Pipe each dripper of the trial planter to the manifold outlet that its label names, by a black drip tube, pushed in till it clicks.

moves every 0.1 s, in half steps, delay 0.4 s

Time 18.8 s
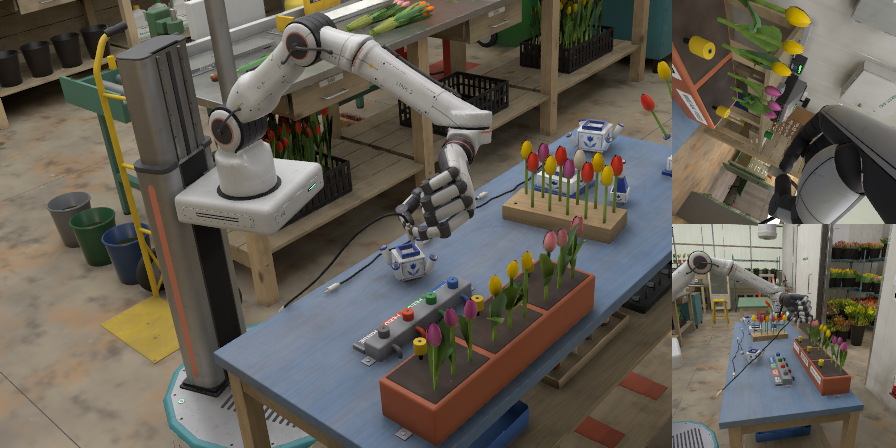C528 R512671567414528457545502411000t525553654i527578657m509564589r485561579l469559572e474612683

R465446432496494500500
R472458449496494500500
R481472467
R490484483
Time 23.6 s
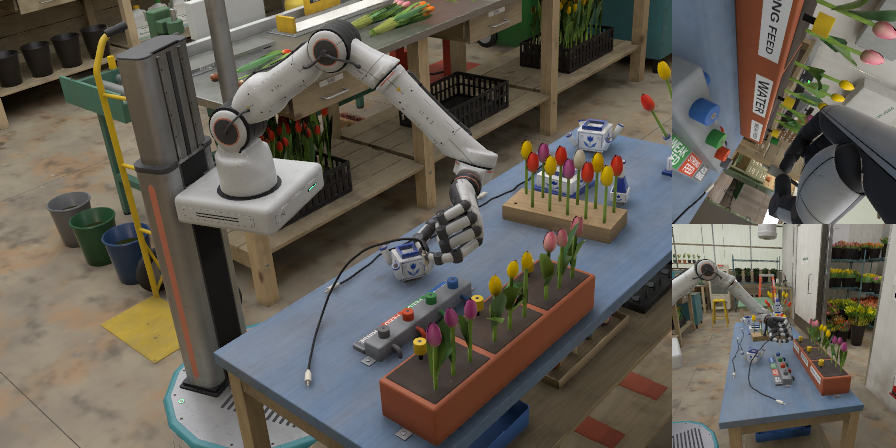C528 R522707601415525453548500412000t525553654i526578657m509564589r486561579l469560572e487620693

R497498499t503513493i502489494m500500499r500501499l500500499
R496498498m500500501l501499501
hold
Rm500499502r500499501
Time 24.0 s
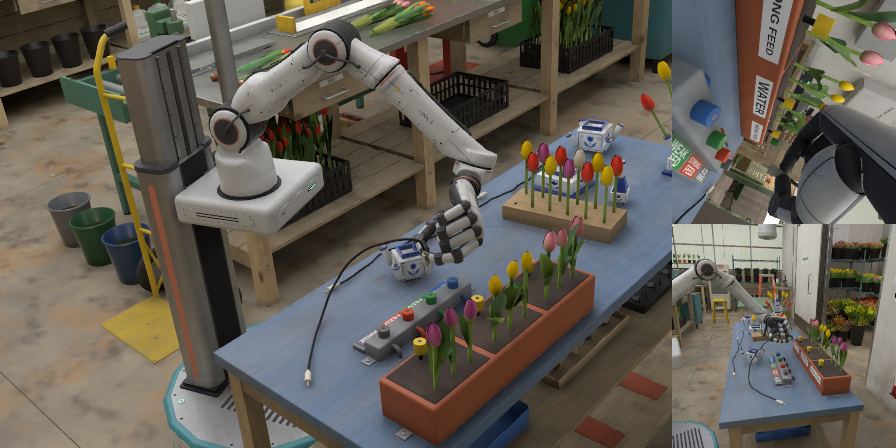C528 R522707601415526453549500413000t525553654i527578657m509565587r485562578l468560571e487619693

hold
hold
R501520502494500501500
R503540501489502504500
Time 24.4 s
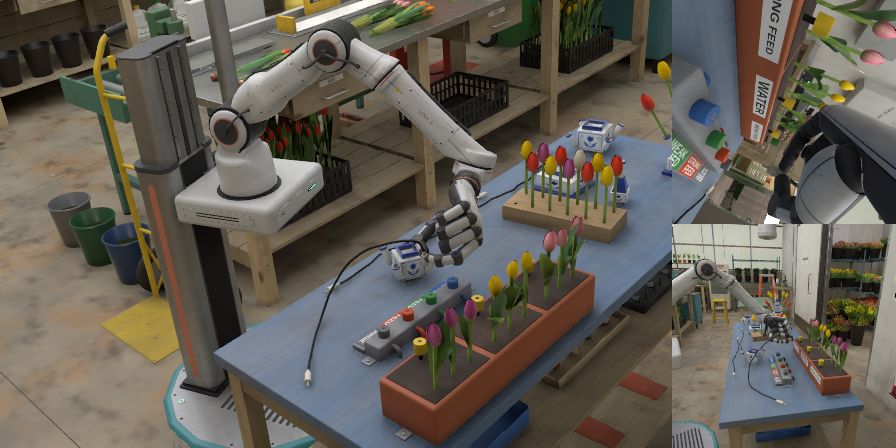C528 R522707600415526453549500413000t526552654i528578657m509565587r486562578l468560571e487619693

R503552501487502505500t503515492i501487493l501500501
R503548501489502504500t503518490i502484491
R501538502492500502500t503521488i502482489
R498532501497500502500i500482489
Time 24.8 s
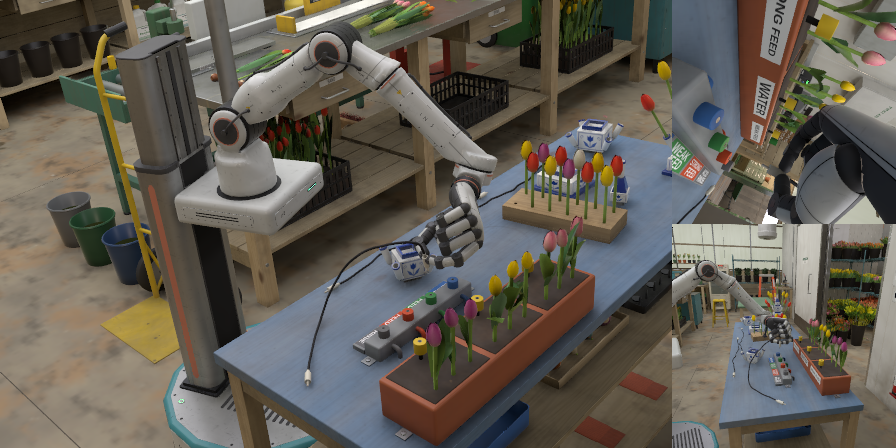C528 R522710600415524453548498412000t526552654i528578657m509564588r486561579l468560571e488621693

R497520499t503516491i497486491m500501499r500501499l500500499
R497516499t503515492i499487493
R500510500t503514493i500488494l501500500
R498510501m500499501
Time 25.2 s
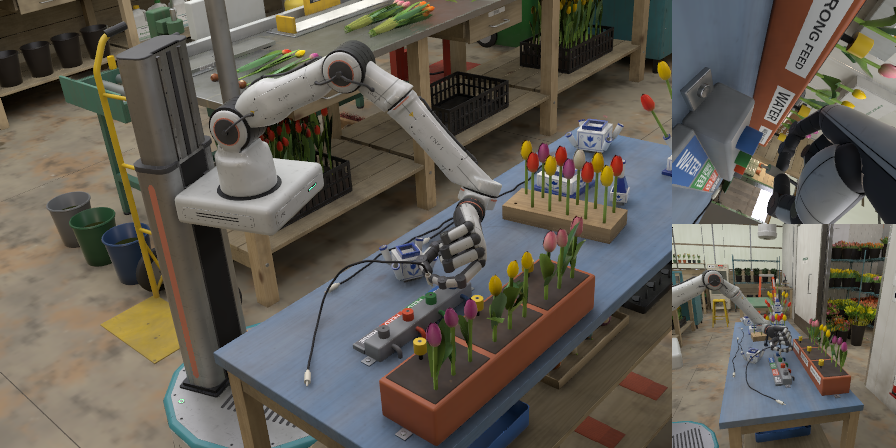C528 R523719600414518452547493412000t526553654i531578657m509564588r486561579l469559572e494632691

R498508501i501489494r499499501l501500501
R498506501
R498506501t504517490i503486492
Rt505520489i504483490
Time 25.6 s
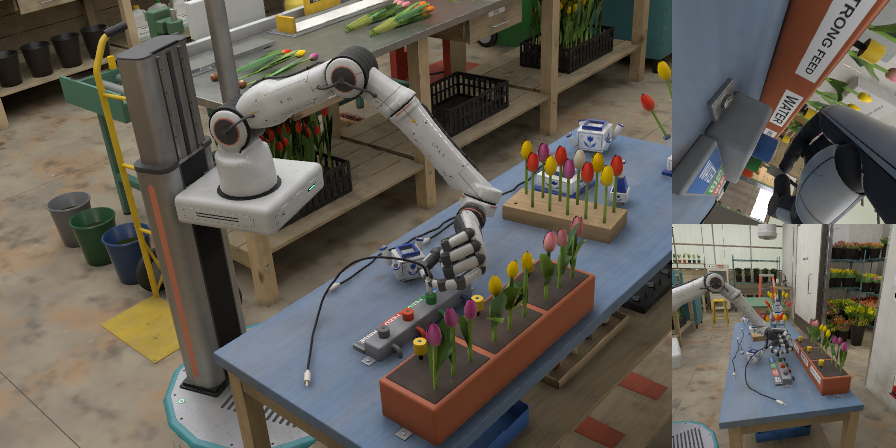C528 R523723600414518452547493412000t526552655i527578657m509565587r486562578l469560571e495635690

Rt505522487i504481488
Rt506525485i505478486
Rt506527483i505476484
R496502500t507528482i506475483
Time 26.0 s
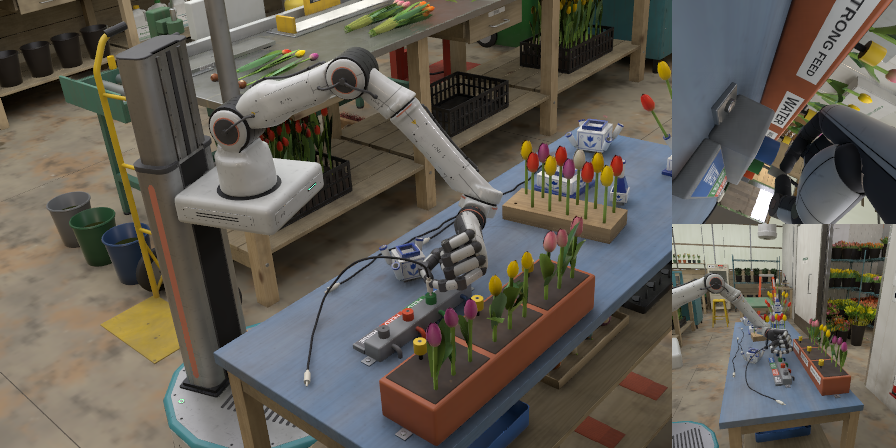C528 R524723600414518452547493412000t524553654i526578657m509564588r485561579l469559572e496636690

R496496500
R494490501t506528482
R497490502
R499494503t504524485i504479487m500501500r500501499
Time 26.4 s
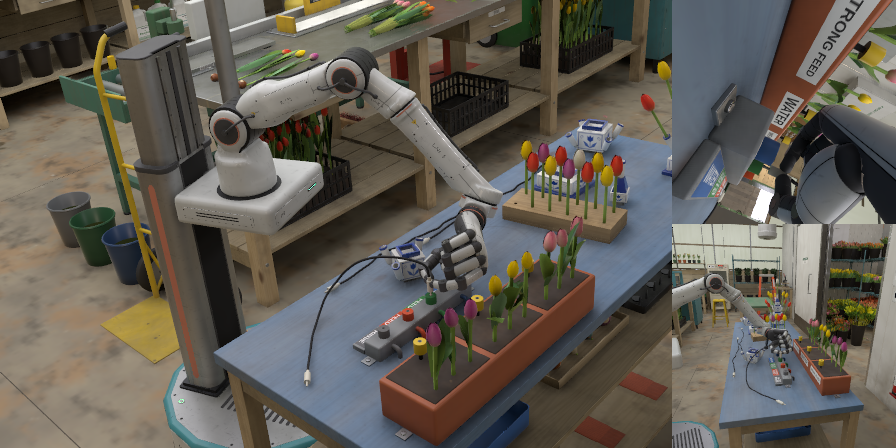C528 R524723600414518452547493412000t525553654i526578657m509564588r485561579l469559572e496636690

R499502503t504520488i504483490m500501497r500501497l500501498
R499506503t503516491i502487493m500501497r500501497
R498508501t503514492i502490495m500500499r500501499l500501499
R498506501m500500501r500500501l501500501
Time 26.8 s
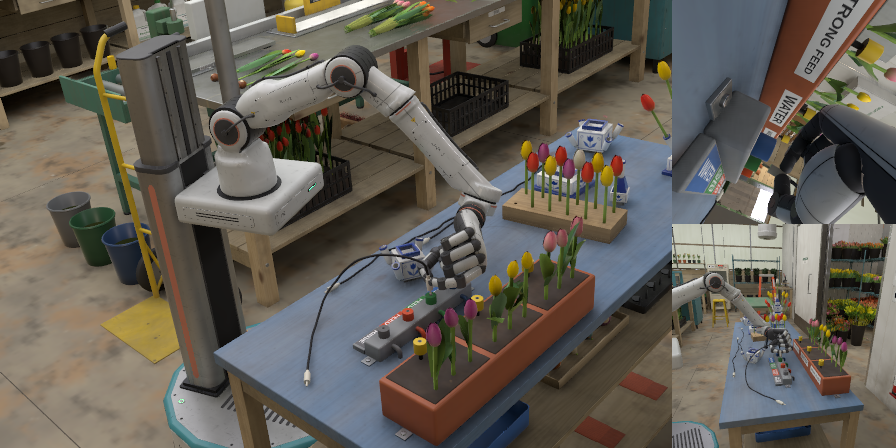C528 R524722601414518452547493412000t526553654i526578657m509564588r485561579l469559572e495634690

hold
Rt503517491i502487493m500500502l501499502
Rt503520489i503484491m500499502
Rt504522487i504481489r500500501
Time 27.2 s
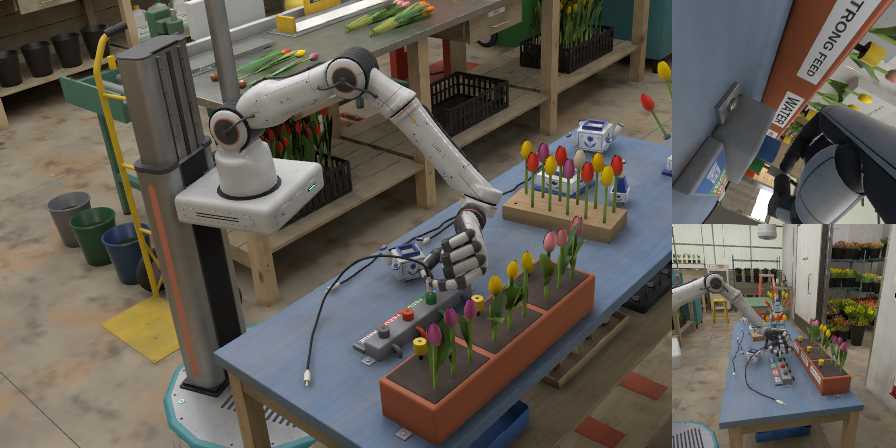C528 R524724601414518452547493412000t526552654i526578657m509565586r485562577l468561570e496635690

R499502498t505526484i505478486
R501508502501500497500t505529482i505475484
R501514506503500494500
R500518507503500494500t506528482
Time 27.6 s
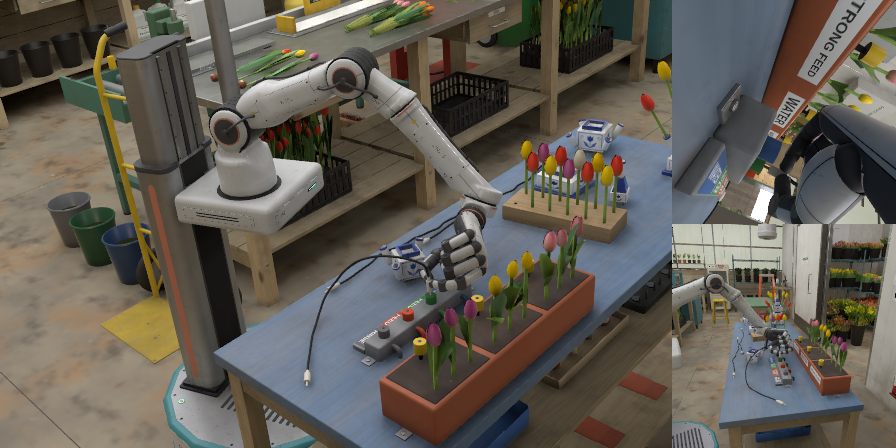C528 R524724601414518452547493412000t525553654i526578657m509564588r486562579l468560572e496636691

R498520508504500495500i505475483
R496524509504500495500
R493524509504500495500t505527484i506473481
R493526509
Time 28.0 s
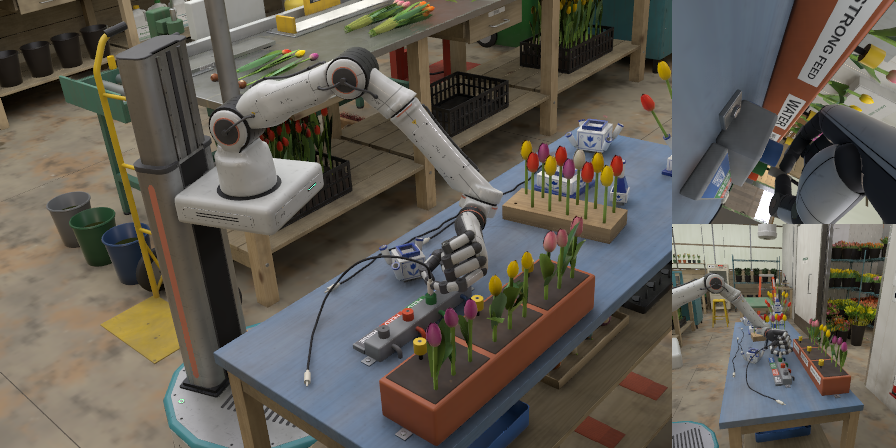C528 R524725601415521452547493412000t524553655i526578657m509564589r486562580l468560572e496636691

R494524506
R495516503
R496506500
hold
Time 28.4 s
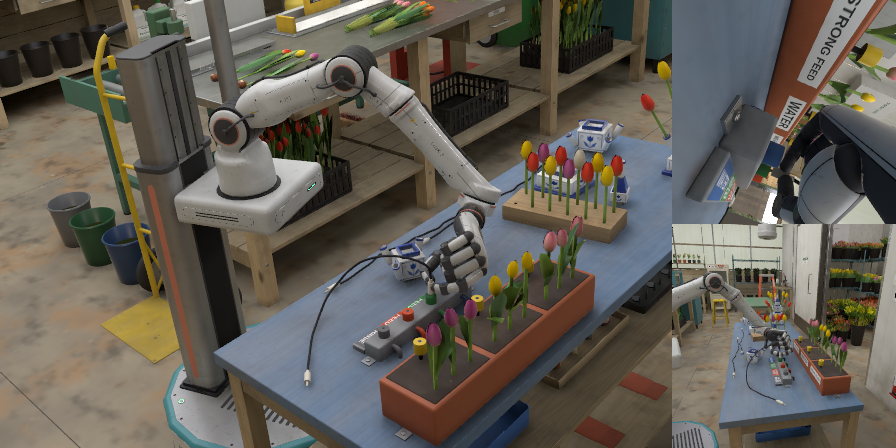C528 R525727602416525452547492412000t520554654i526579658m509564589r486562580l468560572e495635691

hold
R495512507
R494518510
R493520509
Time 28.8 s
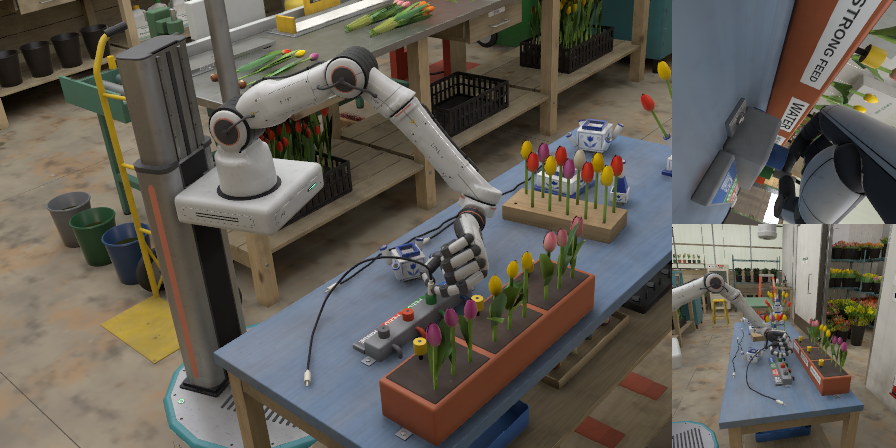C528 R525728602416525453547493412000t519554654i526579658m509564589r486562580l468560572e495635691

hold
R493516509
hold
hold
R496510505
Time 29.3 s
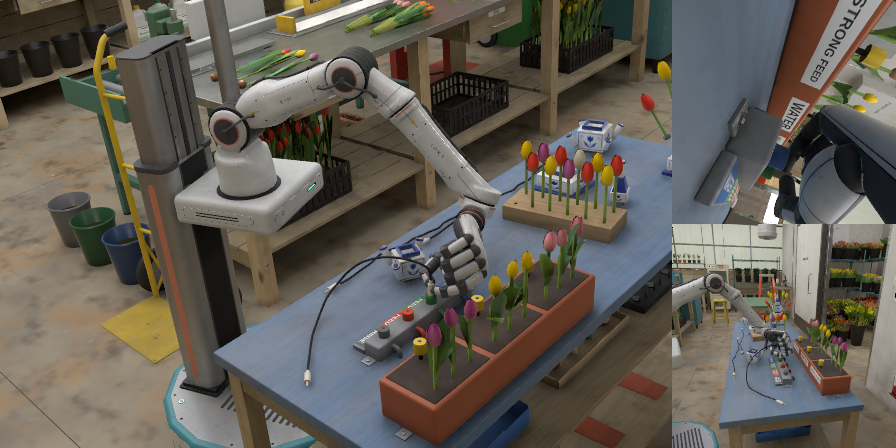C528 R524728602416525453547492412000t519555654i526579658m509564589r486562580l468560572e496635691

R498504504
R498502504
R498502504
hold
hold
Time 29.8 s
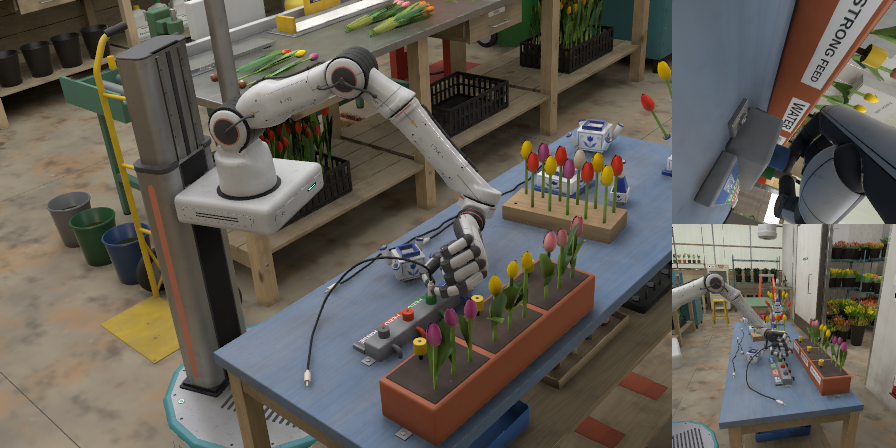C528 R524728602416526453547493412000t519554654i526579658m509564589r486562580l468560572e496635690

R498500501
R500496500
R499496498
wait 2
Rt506520488i505479486
Rt502507497i501492496
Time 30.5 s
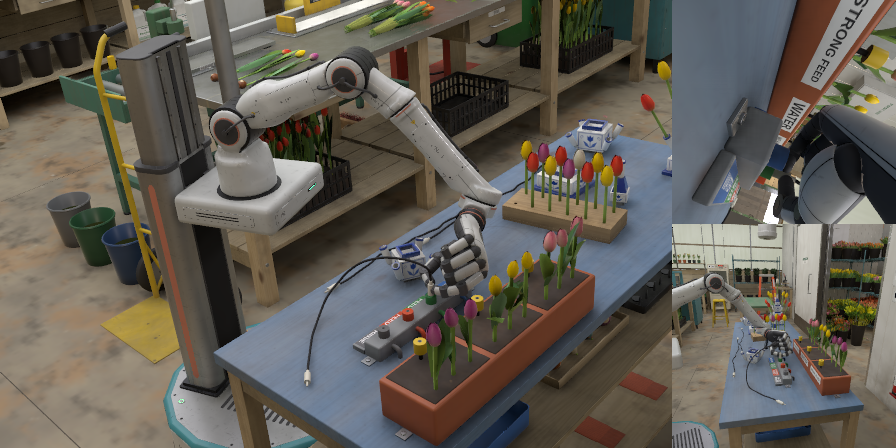C528 R525728602415525453547494412000t520554654i526579658m509564589r486562580l468560572e495635690

Rt500499500i500501500
Rt500499500
Rt500498500i500502500
Rt500498500i500503500
Rt501495500i499507500m500499503r500499502l500499502
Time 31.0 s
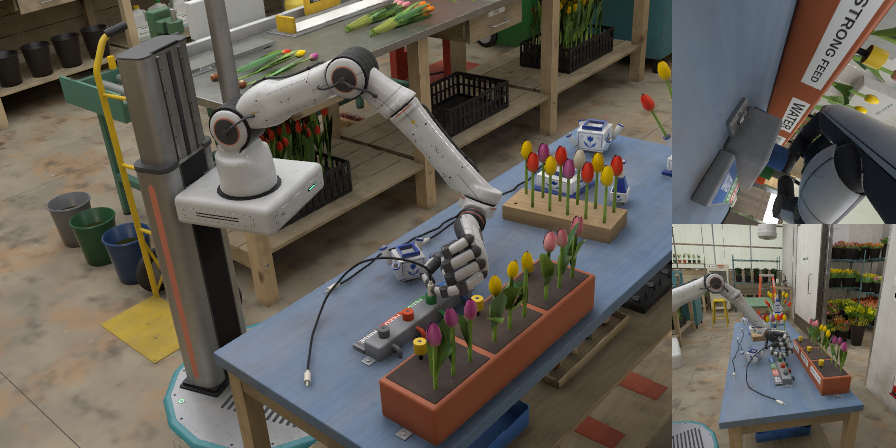C528 R525728601415525453547494412000t520553655i526579658m509564589r486562580l468560572e495635690

Rt503491500i499510499m500499508r500500505
Rt503494500i499507499m500497510r500498506l501499505
Rt503497500i500503499m500499510r500496509l502497508
Rm499500508r500497507
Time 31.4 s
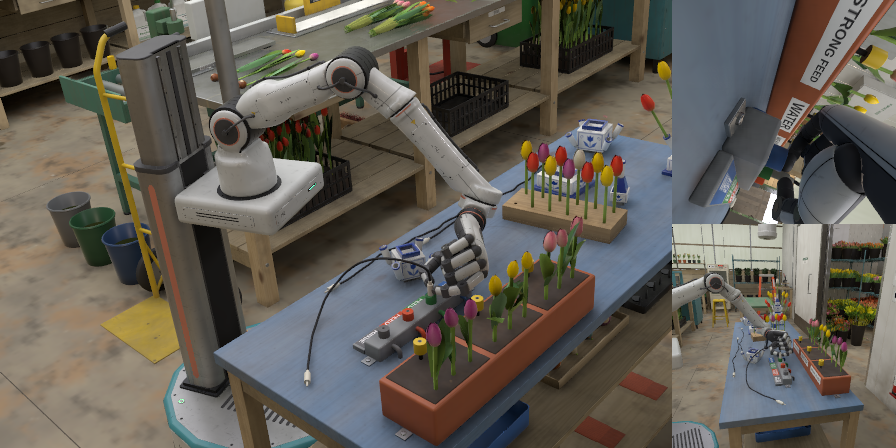C528 R525728601415525453547493412002t520550655i526582658m509564589r486562580l468560572e495635690

R498498501r500498505l500500504
R502498503i500499500r500500503l500500503
R513496511m500500501r500500502
R530490520m500500501
